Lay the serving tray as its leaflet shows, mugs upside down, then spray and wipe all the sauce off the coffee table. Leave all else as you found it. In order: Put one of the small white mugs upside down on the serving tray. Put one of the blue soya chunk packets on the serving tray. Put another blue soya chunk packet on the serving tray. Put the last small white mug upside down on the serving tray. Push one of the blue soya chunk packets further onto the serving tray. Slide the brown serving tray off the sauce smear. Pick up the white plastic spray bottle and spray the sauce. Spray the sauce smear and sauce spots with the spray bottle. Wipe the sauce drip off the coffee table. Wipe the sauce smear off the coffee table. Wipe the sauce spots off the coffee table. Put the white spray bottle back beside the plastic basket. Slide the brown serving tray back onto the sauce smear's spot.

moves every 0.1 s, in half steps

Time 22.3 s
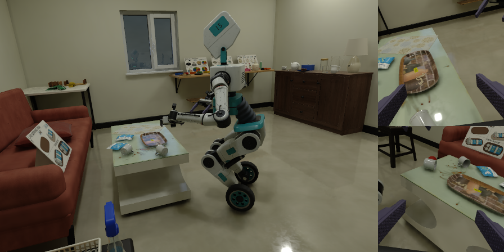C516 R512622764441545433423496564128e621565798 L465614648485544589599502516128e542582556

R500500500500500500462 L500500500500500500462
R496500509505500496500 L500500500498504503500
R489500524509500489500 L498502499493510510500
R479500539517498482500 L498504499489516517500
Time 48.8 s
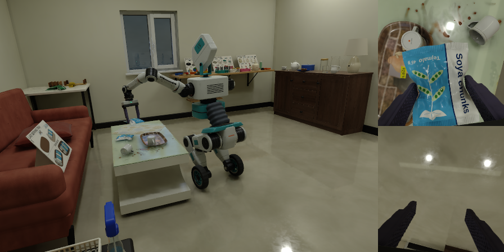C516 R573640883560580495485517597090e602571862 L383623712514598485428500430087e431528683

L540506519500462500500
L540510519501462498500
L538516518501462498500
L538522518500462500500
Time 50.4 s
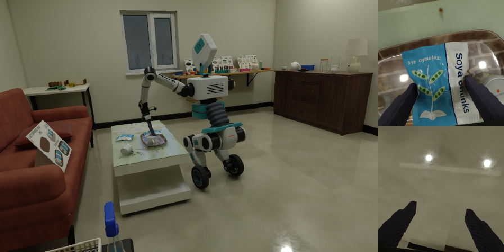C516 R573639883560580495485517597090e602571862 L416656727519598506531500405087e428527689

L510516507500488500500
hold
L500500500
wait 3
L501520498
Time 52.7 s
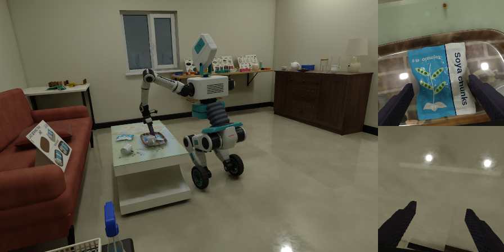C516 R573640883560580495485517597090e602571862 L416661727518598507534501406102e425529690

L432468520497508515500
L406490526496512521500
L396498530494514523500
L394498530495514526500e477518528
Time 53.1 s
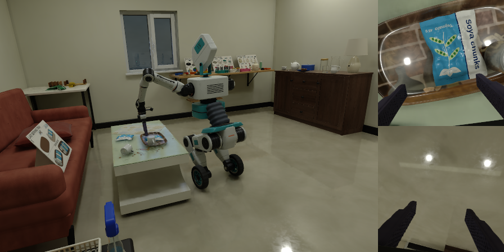C516 R573640883560580495485517597090e602571862 L397655733505600503525502403128e424530693

L394498530495514526500e477516531
L395498531495514526500e476524525
L394496530495514526500e477528523
L392496532495514526500e478530526
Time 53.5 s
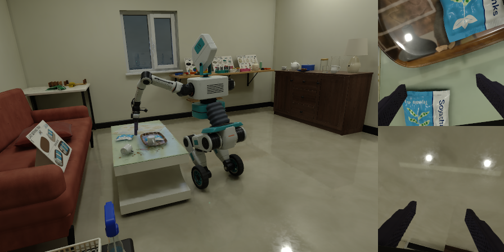C516 R573639883560580495485517597090e602571862 L374655740486599500515502401128e418536699

L395496531495514526500e478530529
L399496529497512527500e479526532
L417496524497510522500e485518531
L440498518497508515500
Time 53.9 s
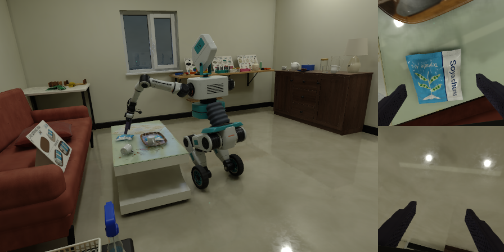C516 R573639883560580495485517597090e602571862 L353654746470595498506500400128e414542706

L468498512
hold
hold
L500500500
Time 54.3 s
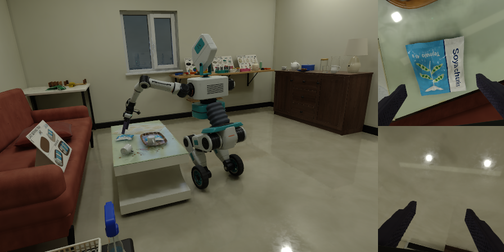C516 R573639883560580495485517597090e602571862 L349654748467594498504500400128e413543708

L500504500501500503500
L500518500
L499534502
L497542501
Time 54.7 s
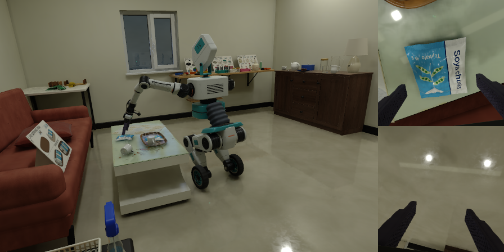C516 R573639883560580495485517597090e602571862 L349657748466594498504500400128e412545709

L496542502502500501500
L493536503
L490532501
L491526499
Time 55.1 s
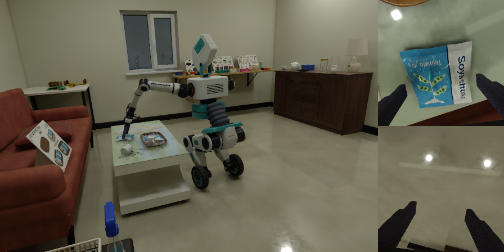C516 R573639883560580495485517597090e602571862 L347666748465594499504500400128e410550713

L491522499500500500460
L494514501
L497506501
hold
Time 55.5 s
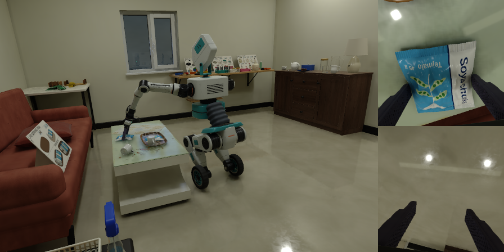C516 R573639883560580495485517597090e602571862 L346669748465594499504500400100e410552715

L500500500
hold
hold
L500474500
L504446501e510466478
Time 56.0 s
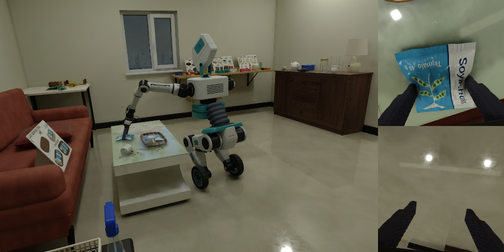C516 R573640883560580495485517597090e602571862 L346669748465594499504500400088e410551713

L526430505500496500500e517450471
L550432507500492500500e521440476
L575446509500488500500e523434491
L596462511498484499500e524434507
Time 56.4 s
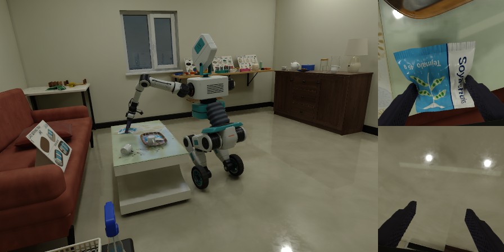C516 R573639883560580495485517597090e602571862 L356653750465594498509501400088e414538709

L607478513498484499500e522442517
L609486513498484499500e517454521
L609500513499482497500e511470524
L610512515499482497500
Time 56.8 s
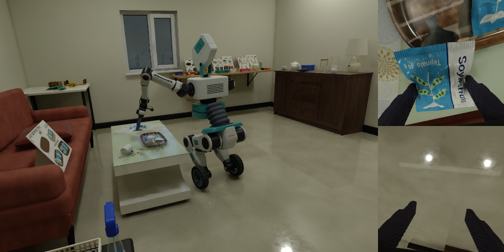C516 R573639883560580495485517597090e602571862 L380650752465594493522501402088e418528713

L608524514499484497500
L601528514501486498500
L583528512501488498500e486520529
L561522509501490498500
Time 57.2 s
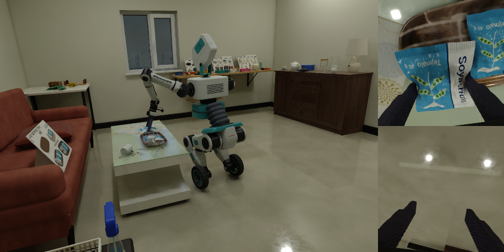C516 R573639883560580495485517597090e602571862 L401655755467594489532501405088e416531719

L533512505
hold
hold
hold
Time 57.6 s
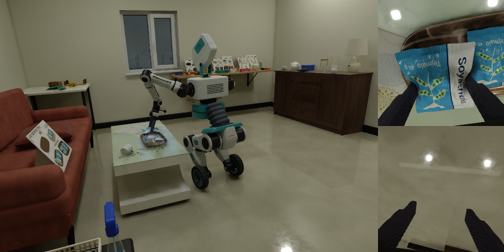C516 R573639883560580495485517597090e602571862 L405657756468594489534501406088e415532720

L500520500498500499500
L500538500
L498540499
L500532500
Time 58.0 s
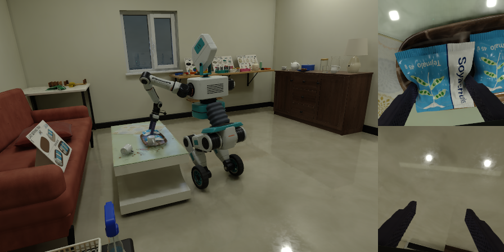C516 R573639883560580495485517597090e602571862 L405663755468594488534500406088e413537723

L500526500
L502520501500500500514
L500512500
L499506502
